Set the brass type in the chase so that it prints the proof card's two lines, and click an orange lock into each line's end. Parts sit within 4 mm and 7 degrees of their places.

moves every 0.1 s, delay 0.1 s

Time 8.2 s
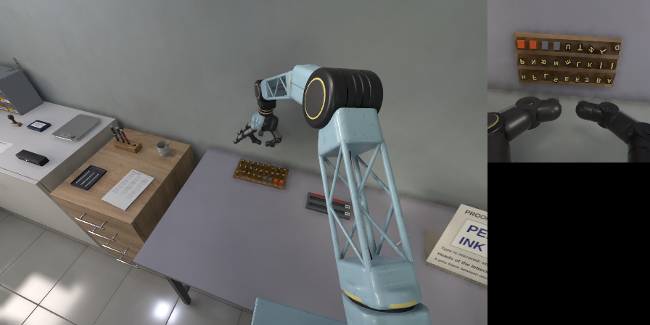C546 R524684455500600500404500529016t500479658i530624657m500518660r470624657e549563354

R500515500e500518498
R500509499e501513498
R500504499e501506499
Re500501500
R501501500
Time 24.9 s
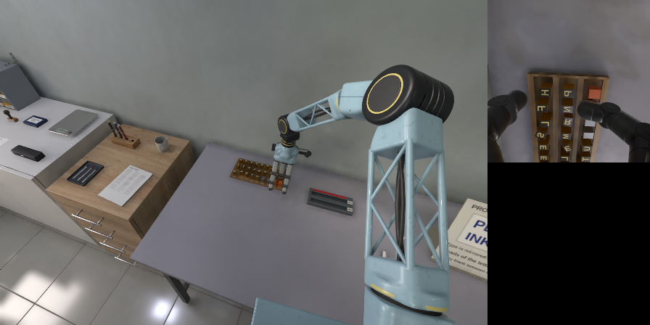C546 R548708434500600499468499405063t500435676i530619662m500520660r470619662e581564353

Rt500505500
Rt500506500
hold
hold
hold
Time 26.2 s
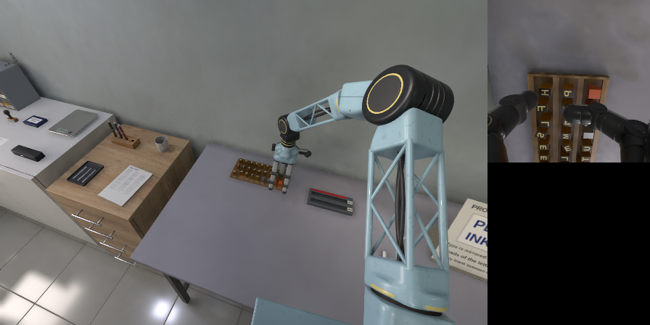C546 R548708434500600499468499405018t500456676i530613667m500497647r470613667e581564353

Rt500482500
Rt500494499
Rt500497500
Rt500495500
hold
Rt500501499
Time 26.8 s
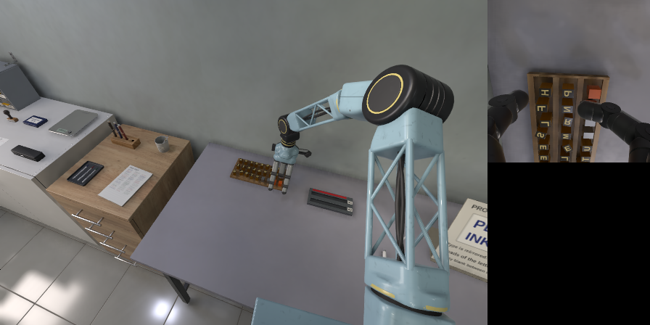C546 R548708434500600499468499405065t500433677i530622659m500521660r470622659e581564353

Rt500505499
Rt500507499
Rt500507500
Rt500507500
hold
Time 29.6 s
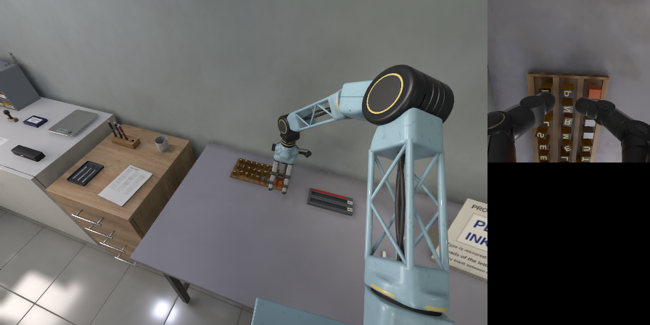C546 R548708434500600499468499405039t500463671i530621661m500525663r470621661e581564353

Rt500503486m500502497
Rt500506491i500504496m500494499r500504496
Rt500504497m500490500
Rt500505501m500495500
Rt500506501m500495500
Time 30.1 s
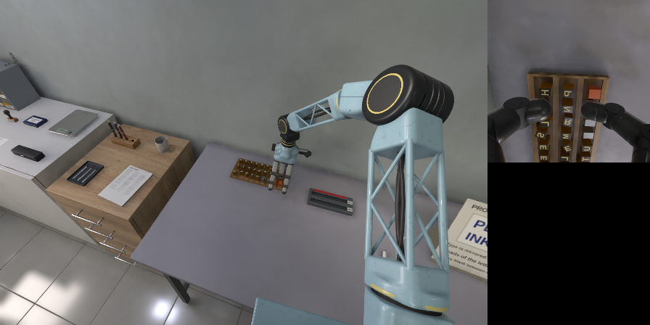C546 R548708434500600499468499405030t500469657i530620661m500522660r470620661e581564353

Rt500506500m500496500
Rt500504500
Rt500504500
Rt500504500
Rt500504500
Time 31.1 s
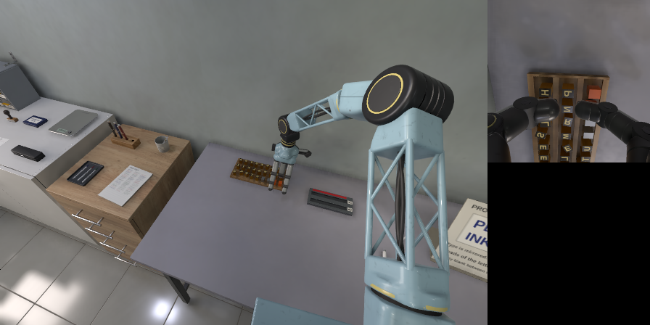C546 R548708434500600499468499405016t500478658i530622660m500517660r470622660e581564353

hold
Rt500501500
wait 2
R500511500501499500500
R500520501501498500500
R500521500i500505496r500505496
R501512501
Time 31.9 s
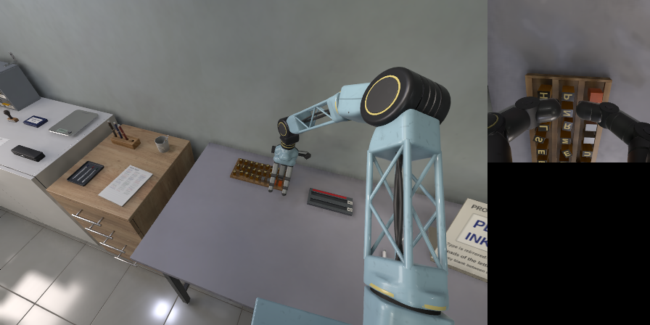C546 R547713434500600500469500405016t500479658i530621660m500519660r470621660e581567354

R501506500i500503497r500503497e496502502
R500504500
hold
hold
hold
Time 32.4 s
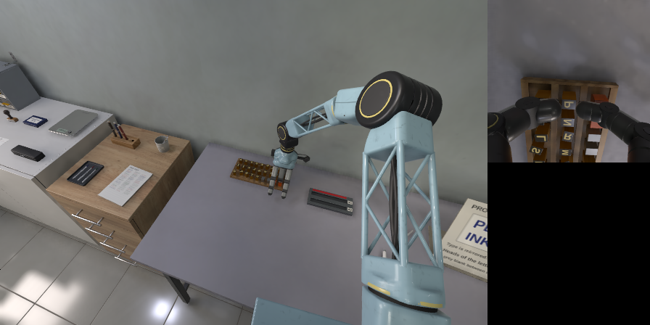C546 R547716434500600500469500405016t500479657i530625657m500519660r470625657e580568355

hold
Rt500503500m500497500
R500501500t500505500m500495500
hold
Rt500504500m500495500
Rt500500499i500499501m500497498r500499501
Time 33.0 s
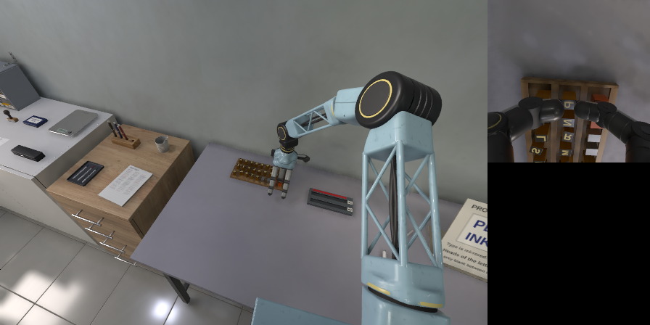C546 R547716435500600500469500405010t500483658i530625657m500516661r470625657e580568355

Rt500501498i500495505m500494496r500495505
Rt500503497i500493506m500492495r500493506
Ri500493506r500493506
Rt500505498i500492506m500492496r500492506
Ri500492506r500492506
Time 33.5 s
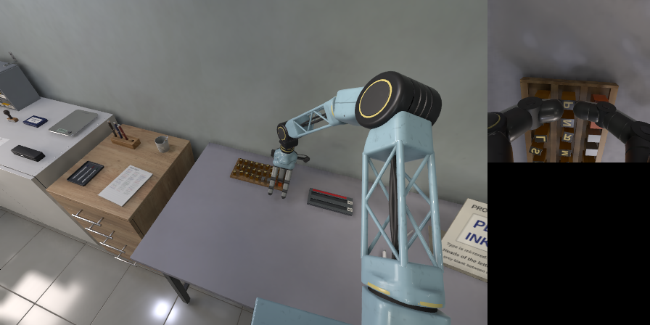C546 R547716434500600500469500405011t500482657i530617664m500515660r470617664e580568355

R501497500i500492506r500492506
R501491500i500492505r500492505
R503482498i500492505r500492505
R508473495501500499500
R519470490i500493504r500493504
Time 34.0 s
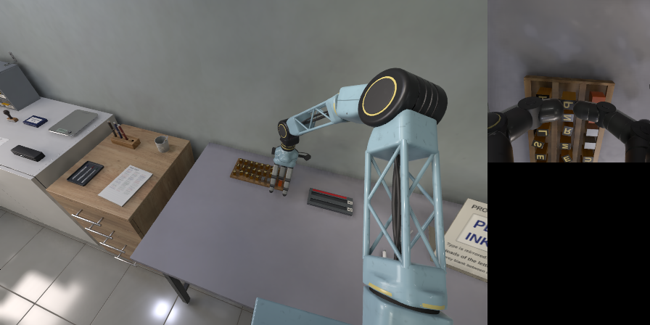C546 R549710434500600501469501405010t500482658i530605672m500515660r470605672e581563352

R532474483502500499500
R543483477502500499500
R547490475502501498500i500497501r500497501
R548495474501501498500
R548498475502500498500i500497501r500498501
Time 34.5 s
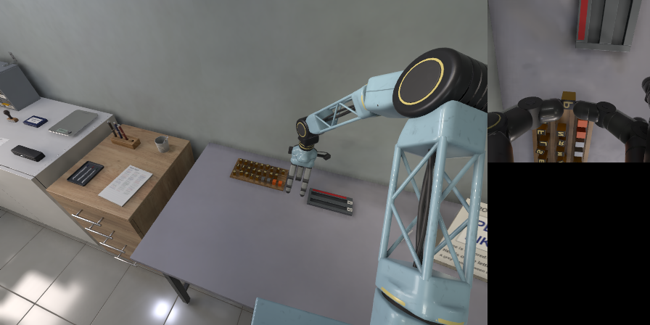C546 R569702423503600505469506405010t500482658i530598675m500515660r470598675e590551341

R549499475502500498500i500496501r500496501
R548499475502501498500
R548501474502501498500
R548501474502500498500
R547503475502500498500
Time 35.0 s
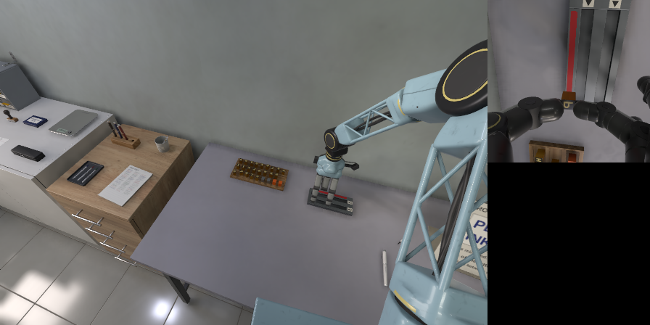C546 R594702410506599509469511406010t500482658i530594676m500515660r470594676e600544331

R545506476502501498500
R539511479502501498500
R531515483502500498500
R521516489502500498500
R511515494502501498500
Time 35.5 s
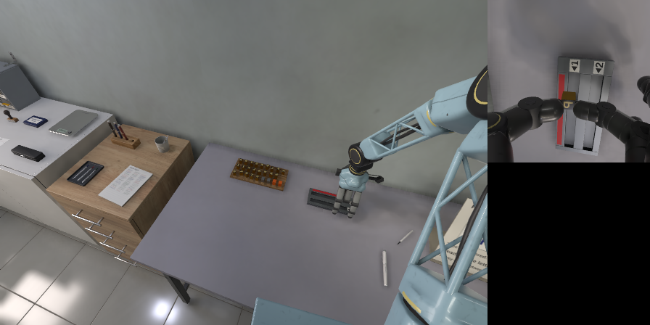C546 R612708401509599513469515406010t500482658i530594676m500515660r470594676e606543327

R504510497502501498500
hold
R500500500
hold
hold
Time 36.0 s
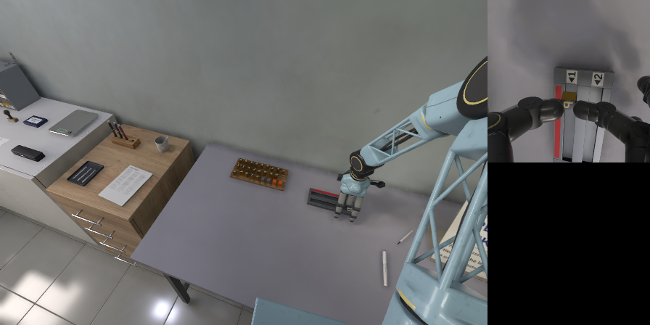C546 R613710400511598515468517407010t500482658i530594676m500515660r470594676e604544329

R500500500
R500502500501499500500
R500504501
R500506500
R501506501501500499500
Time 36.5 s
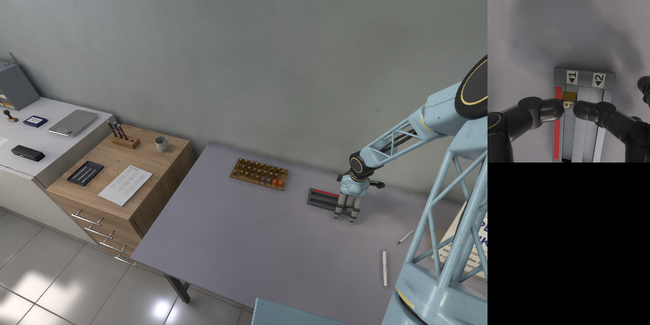C546 R613712400511598516469518407010t500482658i530594676m500515660r470594676e603545329

R501506501
R500505500499500500500
R501504499497500501500
R501503498497500501500
R500502499497500501500
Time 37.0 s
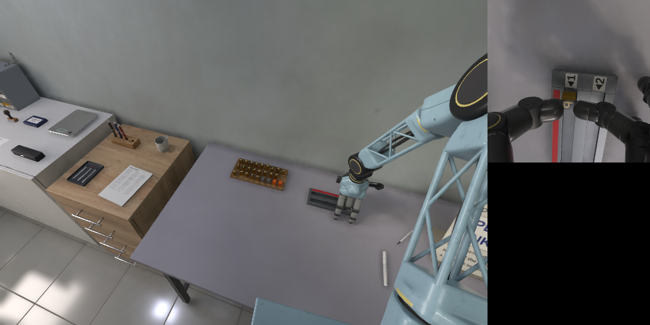C546 R613714400511599513469516406010t500482658i530594676m500515660r470594676e605547331

R500502499497500501500e506505501
R502503501496500501500e508507502
R502503501496500501500e509508502
R502503501497500502500e510507501
R502503500498500502500e512506499
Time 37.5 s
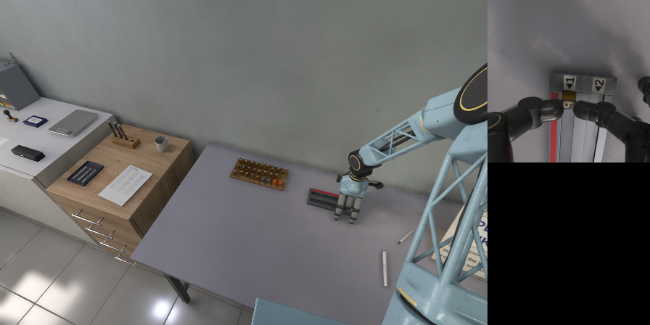C546 R614716400509599507469510405010t500482658i530594676m500515660r470594676e609550332

R502502500499500503500e514506497
R501501500499500503500
hold
hold
Rt500504497m500494497
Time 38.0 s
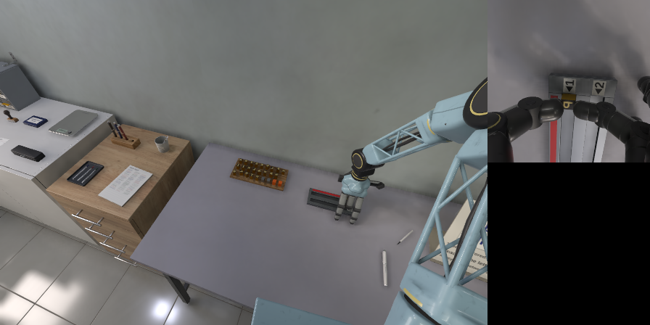C546 R614716400505600506468507405010t500482658i530594676m500515660r470594676e613552330

Rt500502499m500497499
Rt500499500m500501500
hold
Rt500499500
Rt500498500m500502500
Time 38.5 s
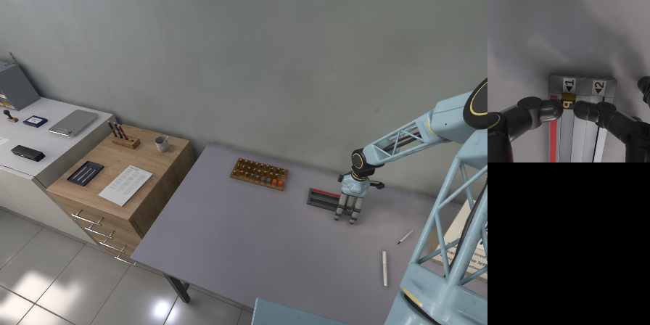C546 R614716400505600506468507405012t500481658i530594676m500516660r470594676e613552330

R500500500i500513494m500502500r500513494
Ri500520489m500502500r500517491
Rr500520488
R500494500i500515489r500518488
R498486501i500511492
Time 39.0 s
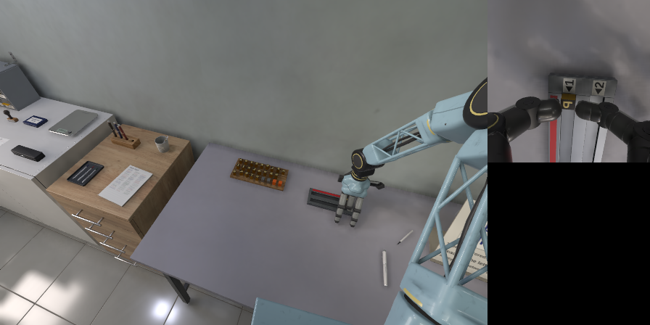C546 R614716400505600506468507405015t500479658i530614665m500518660r470616664e613551330

R490478506i500509494r500508494
R480476512i500506496r500503497
R467479520499500501500
R458485525i500501499
R454492528i500501499r500501499
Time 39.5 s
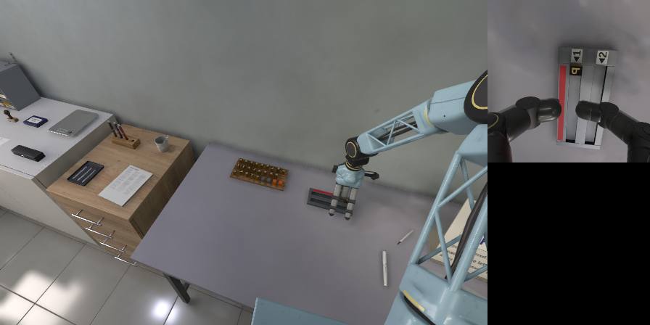C546 R602706408504600505468506405016t500479658i530623659m500518660r470624658e607547330

R452496528499500500500
R452499528499500501500
R452500528
R452500528
R451500528499500501500
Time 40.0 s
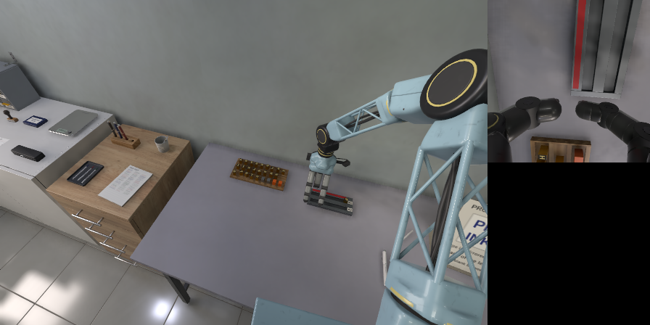C546 R578705422504600504468505405016t500479658i530623659m500518660r470624657e595553341

R452500528
R453500528
R452500528500500501500
R452500528e471517519
R453500528
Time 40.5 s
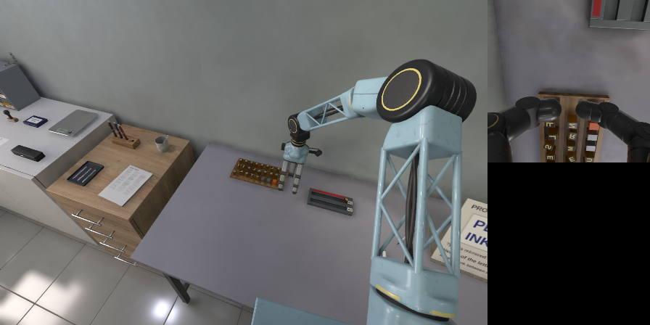C546 R553705436502600502468502405016t500479658i530623658m500518660r470624657e582561351

R452500528500499501500
R453502527
R456505527500500501500
R460507523
R467509519500500501500
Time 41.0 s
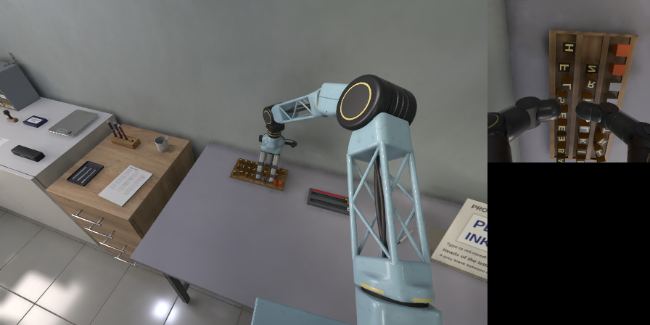C546 R531706449501600501468501405016t500479658i530623658m500518660r470624657e569574360

R479511512
R489511507500500501500
R495507503
hold
R500500500
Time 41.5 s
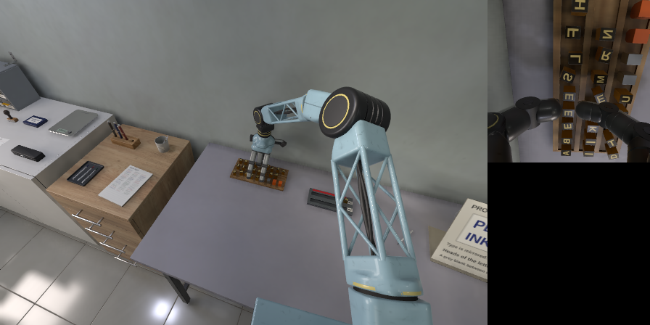C546 R524711453500600500468500405016t500479658i530623658m500518660r470624657e564580363

hold
hold
R500506499
R500512499
R500514499500499500500
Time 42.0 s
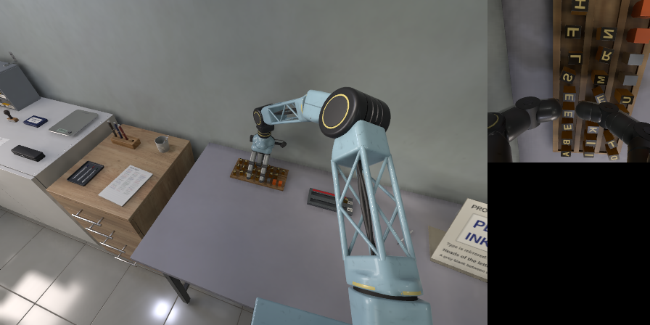C546 R524713453500600500468500405016t500479658i530623658m500518660r470624657e564581364

R501510500
R501506500
hold
R500501500
hold
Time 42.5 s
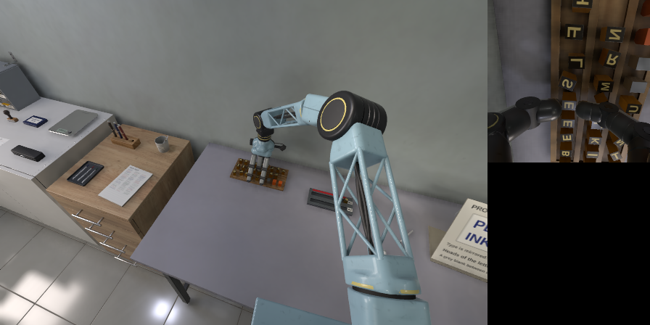C546 R524716453500600500469500405016t500479658i530623658m500518660r470624657e564583364

hold
Rt500504500m500497500
R500501500t500505500m500495500
Rt500505500m500495500
Rt500504500m500501500
Rt500501499i500501499m500497499r500499501
Rt500502498i500498501m500494497r500495504
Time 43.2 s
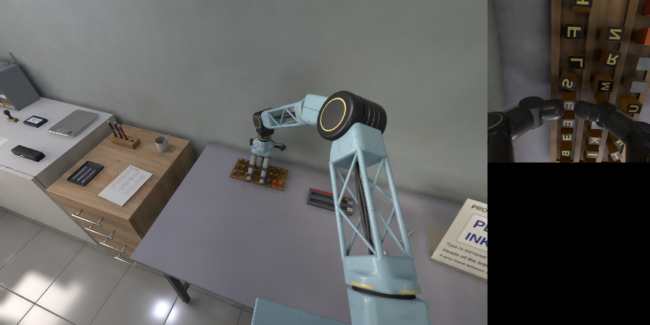C546 R524716453500600500469500405010t500483659i530623659m500517660r470624657e564583364

Rt500503497i500494505m500491496r500493506
Ri500492507r500492506
Rt500505497i500493505r500492506
Ri500495504r500492506
R500497500i500495503r500492505
